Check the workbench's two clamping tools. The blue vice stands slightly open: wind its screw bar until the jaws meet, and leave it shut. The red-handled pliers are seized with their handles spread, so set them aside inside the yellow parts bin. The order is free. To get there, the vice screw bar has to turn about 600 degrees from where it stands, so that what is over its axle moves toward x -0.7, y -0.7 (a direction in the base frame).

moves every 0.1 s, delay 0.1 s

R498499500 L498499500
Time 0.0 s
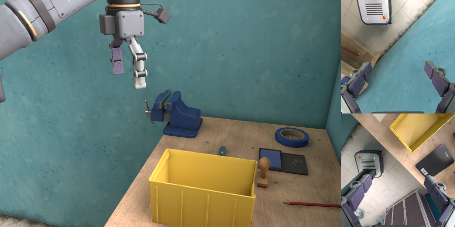C523 R478544412500600500549500413106e419522370 L369544575500600500451500587106e288488568

R498496500e500497500 L498497500
R498490500e500490500 L499490500e501490500
R499480500e499479500 L499481500e501480499
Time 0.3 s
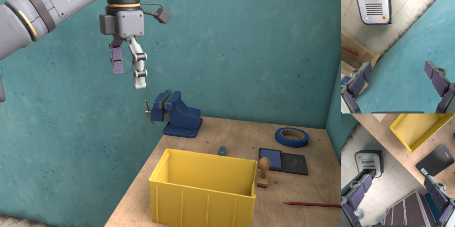C523 R478543412500600500550500413106e419522370 L369543575500600500451500587106e288487568

R499471500e496464500 L499471500e501470496
R499464500e493452501 L498465500e501464493
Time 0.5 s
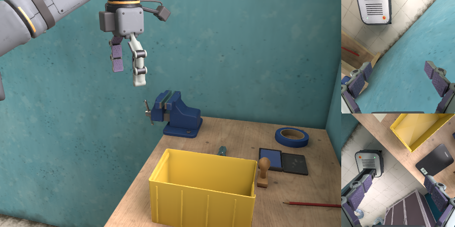C523 R478540412500600500550500413106e418517370 L369541575500600500451500587106e288483567

R498463500e493451501 L498463500e501463493
R498465500e495458501 L498466500e501466496
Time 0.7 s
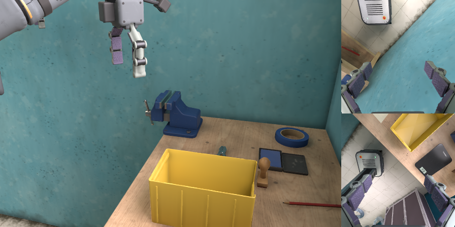C523 R478536412500600500550500413106e418513370 L369536575500600500451500587106e288480567

R498471500e502476500 L499472500e500472502
R499480500e508496499 L499481500e500482508
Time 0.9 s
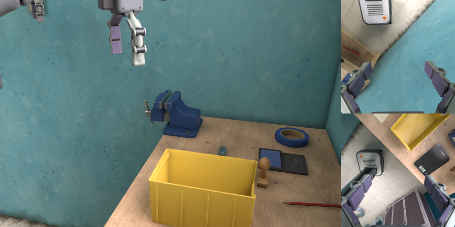C523 R478531412500600500549500413106e417506370 L369531575500600500451500587106e288475566

Re508504499
hold
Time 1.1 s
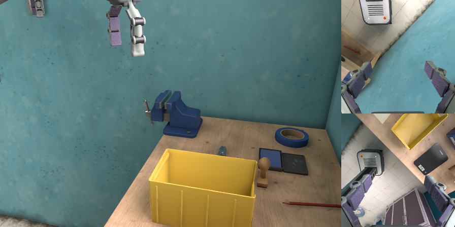C523 R478526412500600500549500413106e418504370 L369527575500600500451500587106e288470567

L499499500
hold
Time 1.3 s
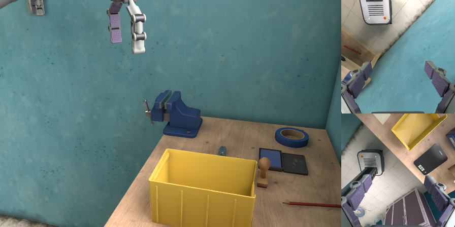C523 R479526412500600500549500413106e419505370 L369526575500600500451500587106e288470568

hold
hold
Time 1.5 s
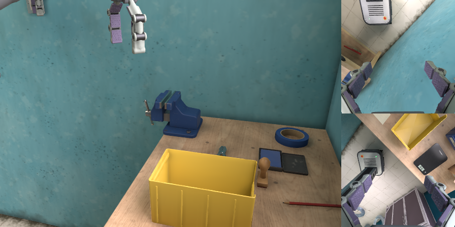C523 R479526412500600500549500413106e419505370 L369526575500600500451500587106e288470568

L500500501500500499500
L505501501501499497500
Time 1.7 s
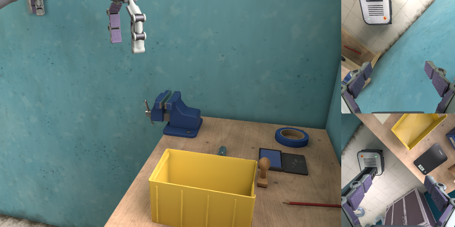C523 R478526412500600500549500413106e419505370 L369526575500600500451500587106e288470568

L511502502502498494500
L518503502503497491500
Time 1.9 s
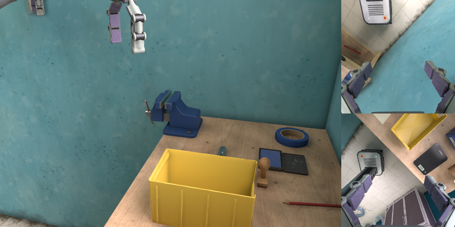C523 R478526412500600500549500413106e419505370 L370527575501600500450500587106e288470568

L525503503504496487500
L532503503504495484500
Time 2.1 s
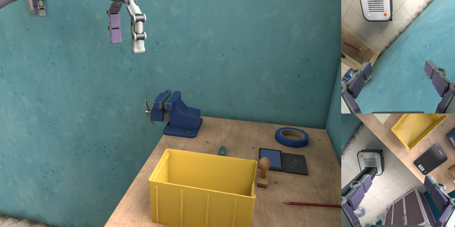C523 R478526412500600500549500413106e419505370 L373527576506600502449501586106e289469567

L540502503504494480500
L546501502504494477500
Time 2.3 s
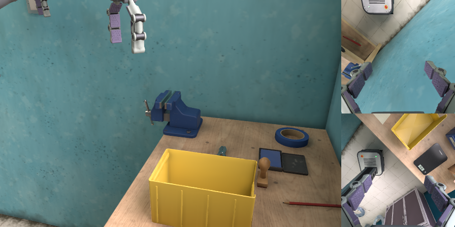C523 R478526412500600500549500413106e419504370 L378528576514599505447503585106e289468566

L551498501504494473500
L555494499503495470500
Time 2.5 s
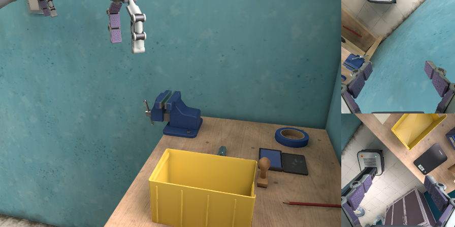C523 R478526412500600500549500413106e419504370 L385528577525597508445508583106e291466565

L558488495502496467500
L560483491500497465500
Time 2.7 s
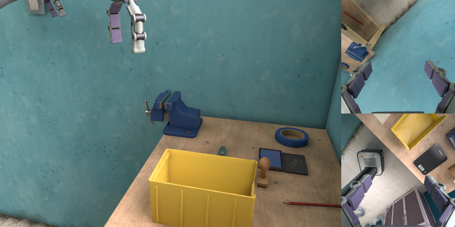C523 R479526412500600500549500413106e419504370 L391528577535593510444512582106e291466564

L560478486499499463500
L558472479496501461500
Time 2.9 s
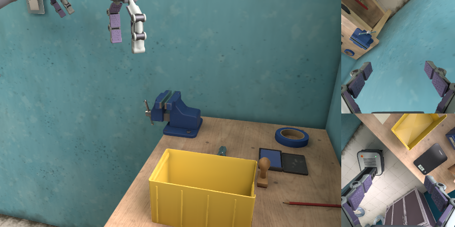C523 R478526412500600500549500413106e419504370 L403526576554583512446524581106e293463562

L554468473493503461500
L549469467487504462500
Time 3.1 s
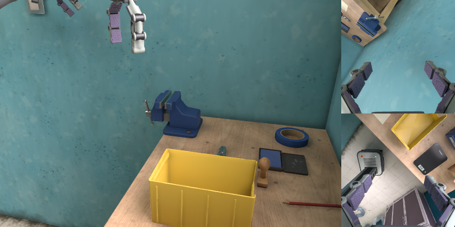C523 R479526412500600500549500413106e419504370 L412522573569571511451534580106e294461561

L541479465478502467500
L531496468469500477500e525496510
